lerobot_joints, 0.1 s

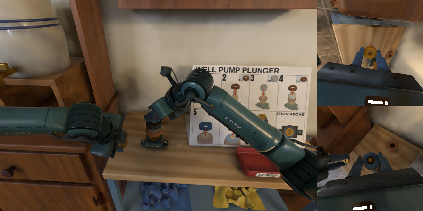R joints 64 17 -53 101 -127 79 17, 527 45 142, 45 52 -73, 76 -65 0, 46. L joints 96 50 -101 127 -122 71 166, 459 148 72, 52 -10 -85, 84 -11 53, 35. Torso joints 253. Base. Camera 118 5 441, 84 5 -54, 6 -100 0
{"right_j1.pos": 63.9, "right_j2.pos": 16.7, "right_j3.pos": -53.0, "right_j4.pos": 100.9, "right_j5.pos": -126.5, "right_j6.pos": 79.5, "right_j7.pos": 17.4, "right_grip.pos": 42, "left_j1.pos": 96.0, "left_j2.pos": 50.1, "left_j3.pos": -100.9, "left_j4.pos": 127.2, "left_j5.pos": -121.5, "left_j6.pos": 71.1, "left_j7.pos": 165.8, "left_grip.pos": 32, "t1.pos": 253.1, "forward.pos": 0.0, "left.pos": 0.0, "turn_left.pos": 0.0}

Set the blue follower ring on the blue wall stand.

{"right_j1.pos": 65.9, "right_j2.pos": 16.5, "right_j3.pos": -52.0, "right_j4.pos": 101.2, "right_j5.pos": -124.9, "right_j6.pos": 81.4, "right_j7.pos": 18.0, "right_grip.pos": 33, "left_j1.pos": 96.0, "left_j2.pos": 50.1, "left_j3.pos": -100.9, "left_j4.pos": 127.3, "left_j5.pos": -121.5, "left_j6.pos": 71.1, "left_j7.pos": 165.9, "left_grip.pos": 0, "t1.pos": 253.1, "forward.pos": -0.1, "left.pos": -0.1, "turn_left.pos": 0.0}
